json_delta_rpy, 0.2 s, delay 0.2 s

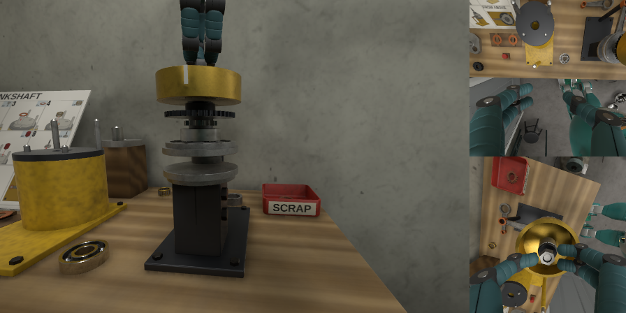R 457 12 241, 1 0 -100, -99 -14 -1, 25, tips 0 -21 129, 12 21 130, -12 20 130. L 417 251 312, 1 0 -100, -23 -97 -1, 46, tips 0 32 145, 12 -31 146, -12 -31 146. Base. Head -5 8. Camera 188 -8 170, 99 -9 -14, -9 -100 0

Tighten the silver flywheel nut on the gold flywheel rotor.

{"right": {"position": {"x": 0.0, "y": 0.4, "z": -0.1}, "rotation": {"roll": -0.1, "pitch": 0.1, "yaw": 24.1}}}
